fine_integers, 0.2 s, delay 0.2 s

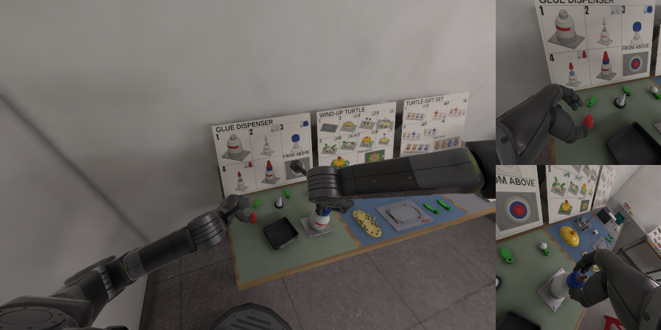R 454 -153 106, -1 0 -100, 69 -73 0, 29, tips 15 25 124, 24 70 125, 6 69 124, -10 42 56, -22 42 51. L 414 100 65, 29 -50 -81, -86 -51 0, 39, tips 15 -20 124, 24 -74 126, 6 -73 125, -10 -41 66, -22 -39 60. Base. Camera 106 20 581, 72 17 -67, 22 -98 -1
45363,-15280,10648,-29164,-11607,79,2949,1489,2503,12397,2356,6963,12498,603,6939,12431,-1000,4248,5582,-2206,4211,5062,41434,10042,6501,23743,-13538,7583,3855,1533,-1980,12437,2404,-7355,12554,583,-7313,12521,-959,-4051,6602,-2163,-3882,5984,0,0,0

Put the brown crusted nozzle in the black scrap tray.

45378,-15321,10680,-20597,-23609,43,1493,1781,5597,11270,2164,5433,12081,588,5599,11932,-1048,4198,5649,-2171,4212,5049,41440,9944,6499,23752,-13536,7571,3900,1539,-1983,12436,2401,-7362,12552,589,-7395,12519,-960,-4056,6614,-2148,-3881,5989,8,8,4
